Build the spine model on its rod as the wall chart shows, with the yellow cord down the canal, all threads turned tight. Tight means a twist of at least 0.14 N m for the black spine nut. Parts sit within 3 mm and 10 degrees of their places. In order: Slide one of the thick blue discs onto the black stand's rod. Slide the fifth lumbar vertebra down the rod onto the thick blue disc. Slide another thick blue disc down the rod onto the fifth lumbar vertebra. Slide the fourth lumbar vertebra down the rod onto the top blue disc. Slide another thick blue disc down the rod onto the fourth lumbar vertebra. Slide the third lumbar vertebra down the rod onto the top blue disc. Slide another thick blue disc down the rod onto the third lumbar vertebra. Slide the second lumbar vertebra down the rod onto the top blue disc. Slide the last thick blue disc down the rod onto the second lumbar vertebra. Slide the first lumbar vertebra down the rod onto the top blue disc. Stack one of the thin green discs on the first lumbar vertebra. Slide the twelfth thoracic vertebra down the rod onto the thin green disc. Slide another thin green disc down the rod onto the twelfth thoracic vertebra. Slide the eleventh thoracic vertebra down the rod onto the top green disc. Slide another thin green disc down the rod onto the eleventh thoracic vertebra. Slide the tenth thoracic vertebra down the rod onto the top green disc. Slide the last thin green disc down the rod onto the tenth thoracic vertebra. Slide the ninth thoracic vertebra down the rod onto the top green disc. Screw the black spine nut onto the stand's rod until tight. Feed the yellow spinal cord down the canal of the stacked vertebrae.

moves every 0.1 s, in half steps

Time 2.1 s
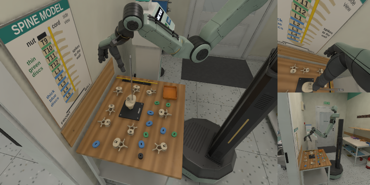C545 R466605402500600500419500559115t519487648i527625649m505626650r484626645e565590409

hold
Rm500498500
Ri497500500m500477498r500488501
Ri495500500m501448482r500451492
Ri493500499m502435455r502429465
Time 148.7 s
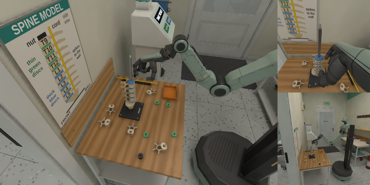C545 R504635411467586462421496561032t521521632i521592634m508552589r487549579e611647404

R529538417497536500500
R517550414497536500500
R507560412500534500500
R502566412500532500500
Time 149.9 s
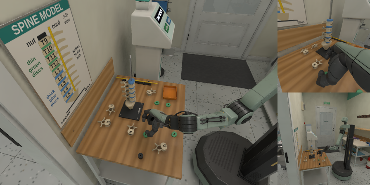C545 R505677358445583493483497598032t521521632i521592634m508552590r487549579e622654366

R497560436498522504500
R500554442497520503500
R501546452499516501500
R501534466499512501500
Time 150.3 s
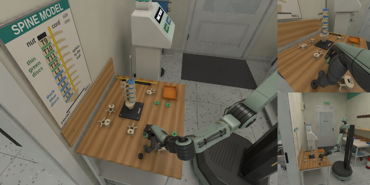C545 R505690346442581502499497600032t521521632i521592634m508552590r487549579e617646356

R500520477499508501500
hold
hold
hold
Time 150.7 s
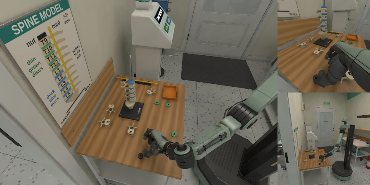C545 R505692343441581504503497600032t521521632i521592634m508552590r487549579e615643353

hold
B502500500
B509500500
B520500500
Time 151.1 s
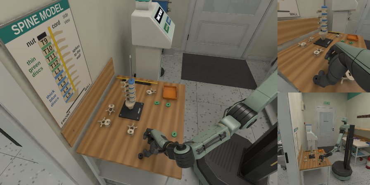C545 R504692344441581504502497600032t521521632i521592634m508552590r487549579e614643354

B530500499
B539500499
B546500499
B552500499
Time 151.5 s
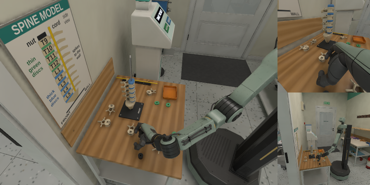C545 R490692354441581504503497600032t521521632i521592634m508552590r487549579e601643364

B555500499
B556500499
B555500499
R501500499 B552500499
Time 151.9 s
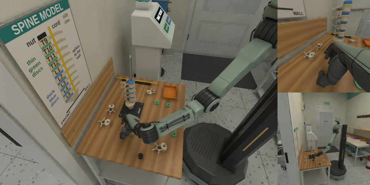C545 R470692370442581504503497600032t521521632i521592634m508552590r487549579e581643379

B546500499
B539500500
B530500500
B520500500
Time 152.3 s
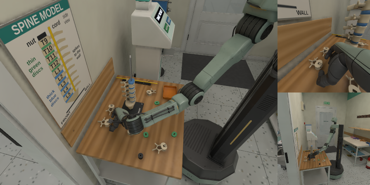C545 R456693380442581504503498600032t521521632i521592634m508552590r487549579e566643390

hold
hold
hold
hold
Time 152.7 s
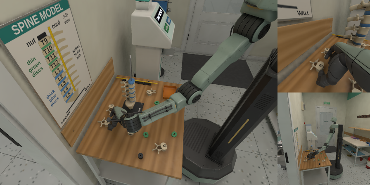C545 R454692381442581504503497600032t521521632i521592634m508552590r487549579e565643391

hold
hold
hold
R487510510
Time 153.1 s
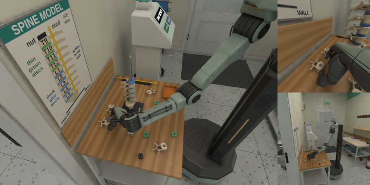C545 R454692381442581504503497600032t521521632i521592634m508552590r487549579e565643391

R473524518
R471536519
R478542515
R490538507
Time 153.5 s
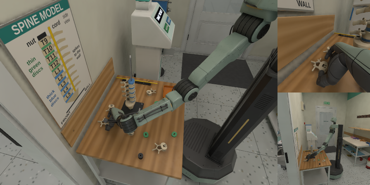C545 R449700385442581504503497600032t521521632i521592634m508552590r487549579e559638391

R499528501t500502497i500499497
R500516500t501506497i501495497
R500508500t501509497i501492497
Rt501509499i501496499
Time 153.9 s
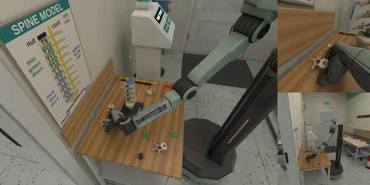C545 R448704385441581504503497600025t522526629i522587631m508552590r487549579e557635390

Rt500499501i500499499
Ri500497499m500500499r500500499
Rt500501500i501493497m500499496r500500496
Rt500505499i501492498
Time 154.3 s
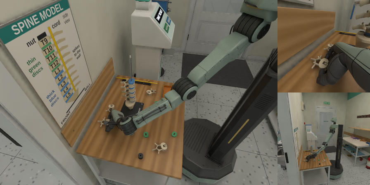C545 R448704385442581504503497600025t522525630i522586630m508552588r487549578e557635390

Ri501494498m500500496r500500496
Rt500508497i501492499m500500496r500500497
Rt500509497m500500496r500500497
R500498500m500500496r500501497
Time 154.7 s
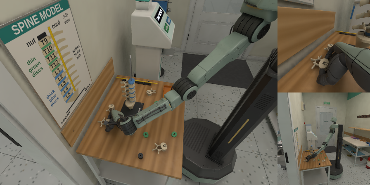C545 R448704385442581504503497600024t522526629i522585630m508552583r487549573e557635390

R500490500m500500496r500501497
R500482500
R500470500t501507498m500500496r500501497
R500460500
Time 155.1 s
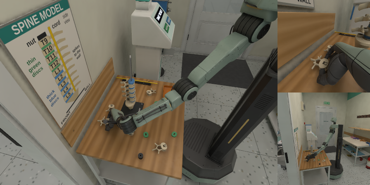C545 R448700385442581504503497600023t522526629i522585631m508552579r487550570e559637391

R500458500
R501464501m500502499r500501498
R500478500
hold
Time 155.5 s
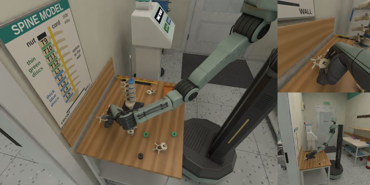C545 R449693385442581504503498600024t522526629i522585631m508554576r487551567e560639392

hold
hold
hold
B494500500
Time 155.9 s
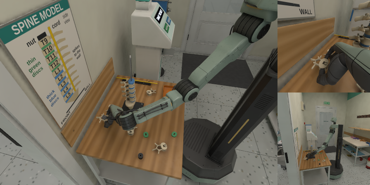C545 R448693385442581504503497600024t522526629i522585631m508554576r487551567e560639392

B484500500
B474500500
B464500500
B456500500
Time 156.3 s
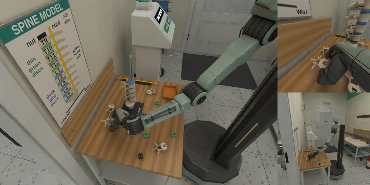C545 R459693377442581504503498600024t522526629i522585631m508554576r487551567e569639385

B449500500
B445500500
B444500499
B445500499
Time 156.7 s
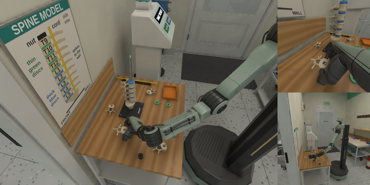C545 R479693363442581504503497600024t522526629i522585631m508554576r487551567e588639371

B447500500
B452500500
B459500500
B468500500
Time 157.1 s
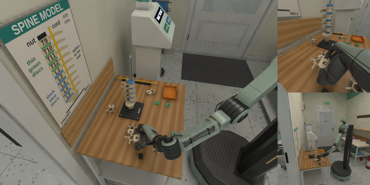C545 R495693351441581504503497600024t522526629i522585631m508554576r487551567e605639358

B478500500
B489500500
hold
hold
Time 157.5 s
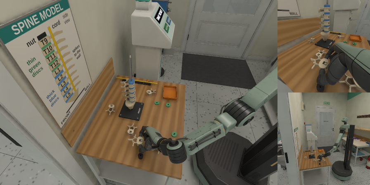C545 R498693348442581504503497600024t522526629i522585631m508554576r487551567e610639355

hold
hold
R501494501
R497474508
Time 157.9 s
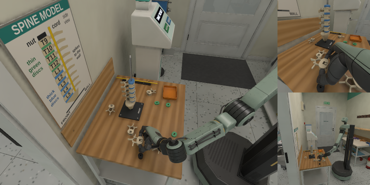C545 R498692349442581504503497600024t522526629i522585631m508554576r487551567e610639355

R495452518500502500500
R492428527
R492412532500502500500
R491404534500504500500
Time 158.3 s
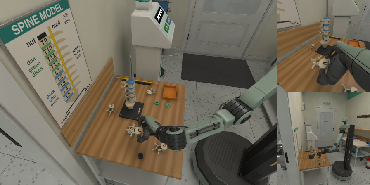C545 R497675355442581504504498600024t522526629i522585631m508554576r487551567e610641358

R491404537
R491404537503502500500
R492404535
R494402537501502501500
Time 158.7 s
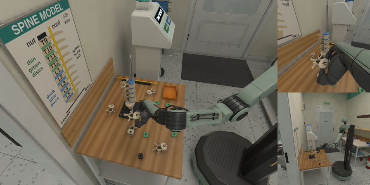C545 R495653363442581506506497600024t522526629i522585631m508554576r487551567e606637360

R495406538500504500500
R495404538
R495406541
R496406542
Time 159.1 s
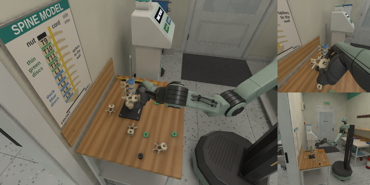C545 R494632372442581506507497600024t522526629i522585631m508554576r487551567e600631362

R496406545500502503500
R495408547
R495412549
R495414555
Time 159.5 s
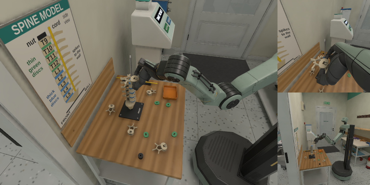C545 R493611383441580506508497600024t522526629i522585631m508554576r487551567e593623366

R494418561
R493426571
R490438579
R486460583499498501500
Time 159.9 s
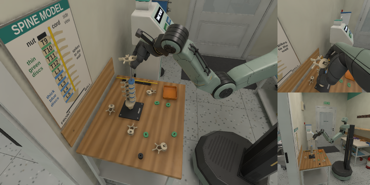C545 R490596399441580506507498600024t522526629i522585631m508554576r487551567e587614373

R484478582
R486492566
R491496545
R495498521
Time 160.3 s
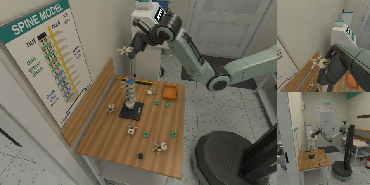C545 R488594412441580505507498600024t522526629i522585631m508554576r487551567e585612383

hold
R500500500
hold
R500502500
R500508500
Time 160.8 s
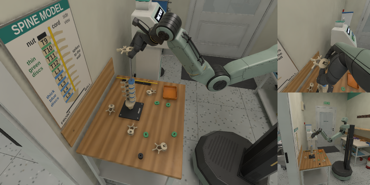C545 R488595412441580505507498600024t522526629i522585631m508554576r487551567e585612383

R499516501500498500500
R499516501
R500512500
R501508499
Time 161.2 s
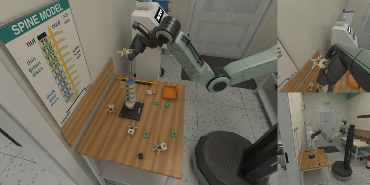C545 R487598412441580505506498600024t522526629i522585631m508554576r487551567e586614383

hold
R500498500
hold
Rt501508497
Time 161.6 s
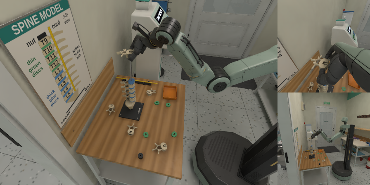C545 R487598412441580505506498600024t522526629i522585631m508554576r487551567e586614383

hold
R500506500
R500514500
R500520500
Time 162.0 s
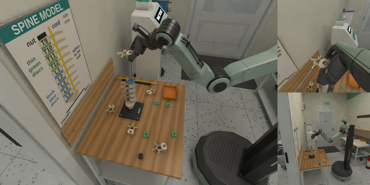C545 R487600412441580505506498600024t522526629i522585631m508554576r487551567e586615383

R500522500
R500530500
R500540500
R500552500
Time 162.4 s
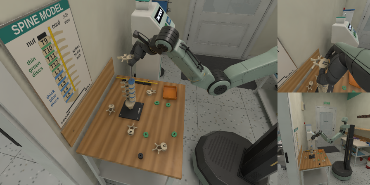C545 R487607412440580505506498600024t522526629i522585631m508554576r487551567e588620384

R500566500
R500574500
R499578501
R500576500
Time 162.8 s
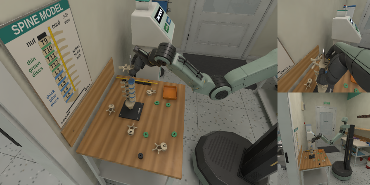C545 R487622412441580505506498600024t522526629i522585631m508554576r487551567e593629384

R500572500
R500558500
R501542501
R499526501t500504499i500496499
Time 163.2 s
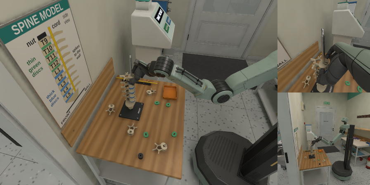C545 R487636412440580505506498600024t522526629i522585631m508554576r487551567e598635384

R500512500t499500500i500499500
R500506500t500499500i500501500
hold
Rt500499500i500501500
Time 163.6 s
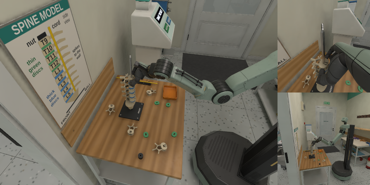C545 R487637412440580505506498600027t522525629i522587631m508554576r487551567e598636384

Rt500498500i500501500
Rt499496502i499503500
Rt499496502i499503500
Rt500498501m500499503r500499502
R511494500t500501498m500499507r500499506
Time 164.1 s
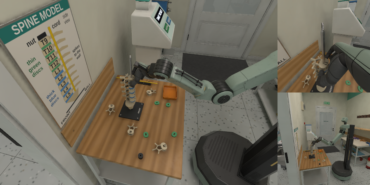C545 R487638412441580505506498600032t521521631i522590631m508554577r487551567e598636384

R533484499m500500507r500498509
R552482500500496500500t500504498i500497499m500500511r500498511
R566484503499488499500t500502500i500498499m500500507r500499507
R565500510497478497500t500501500i500499499m500499505
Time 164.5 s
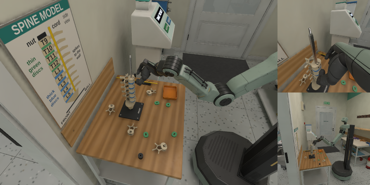C545 R498634412440580502502498600027t522524629i522588630m508553588r487548579e604642385

R549518517499470496500t500499501i500499500r500500501
R535532522500466494500t501503499i501495499m500500499r500500499
R526538522500464494500t500501500i500499500m499500500r500499500
R522540520499464496500m500500501
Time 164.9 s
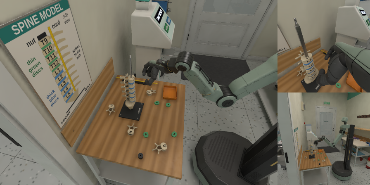C545 R507640415445582487476499597024t522525628i523585630m508553589r487548579e614652392

R521540519500464497500m500500501r500500501
R519540520502464496500
R518542519502464496500
R518542519500464497500
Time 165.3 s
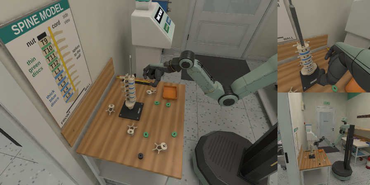C545 R511650419453584474450499587026t522525629i522587630m508552590r487548580e623658399

R518544519500464497500
R518544519500464497500
R519544517500464497500
R519544517501464499500
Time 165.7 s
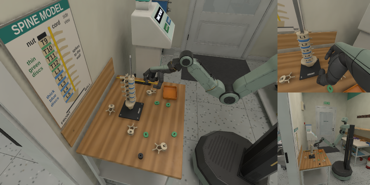C545 R516660422464586462428500569026t522525629i522587630m508552590r487548580e629661405

R519546517501464499500
R519546517501464499500
R519544517501464499500
R521546516501464499500
